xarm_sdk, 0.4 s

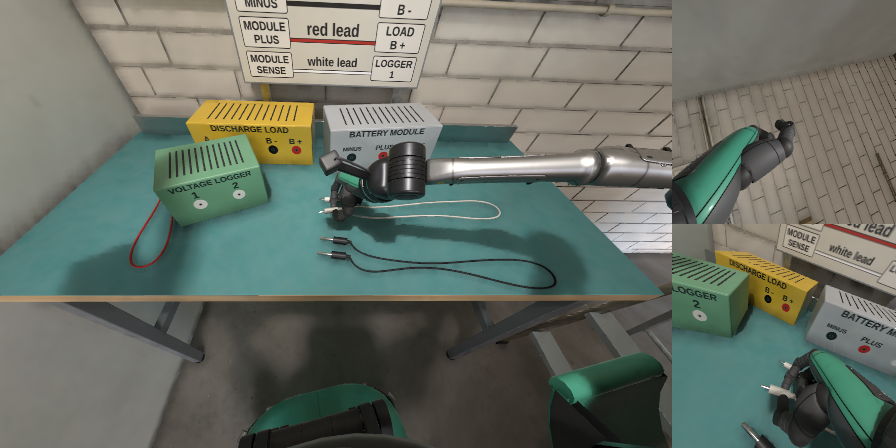R 492 -95 35, 1 34 -94, 100 -5 -1, 0, tips 18 35 106, 19 56 108, 6 44 63, -10 41 57, -21 41 52. L 331 164 746, 50 -70 51, -80 -60 -3, 0, tips 52 -88 73, 17 -80 125, 4 -87 125, -13 -88 121, -28 -92 108. Base. Head -12 40. Camera 157 -18 398, 63 -16 -76, -20 -98 4
right.set_servo_cartesian([492.4, -95.5, 35.1, -179.7, -19.9, 86.9])
right.set_gripper_position(4)
right.move_thumb(17.5, 34.6, 106.1)
right.move_index(19.3, 55.7, 108.1)
right.move_middle(6.4, 44.5, 63.2)
right.move_ring(-10.1, 41.2, 56.8)
right.move_little(-21.4, 41.0, 51.5)
left.set_servo_cartesian([331.4, 163.7, 745.9, -3.4, -59.4, 129.6])
left.set_gripper_position(0)
left.move_thumb(52.1, -87.6, 73.2)
left.move_index(16.9, -80.1, 125.4)
left.move_middle(3.6, -86.7, 125.2)
left.move_ring(-12.7, -87.9, 121.1)
left.move_little(-27.7, -91.7, 108.3)
base.move(0.0, 0.0, 0.0)
head.move(-11.9, 39.7)

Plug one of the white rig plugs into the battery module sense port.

right.set_servo_cartesian([497.4, -106.4, 64.7, -181.3, -20.5, 82.4])
right.set_gripper_position(0)
right.move_thumb(18.5, 42.6, 101.9)
right.move_index(20.2, 48.3, 104.6)
right.move_middle(6.4, 44.5, 63.1)
right.move_ring(-10.3, 41.4, 56.6)
right.move_little(-21.1, 41.4, 51.0)
left.set_servo_cartesian([331.3, 163.7, 746.0, -3.3, -59.4, 129.5])
left.move_thumb(51.1, -87.6, 72.2)
left.move_index(16.9, -79.9, 125.4)
left.move_ring(-13.3, -88.2, 121.1)
left.move_little(-28.0, -93.1, 107.7)
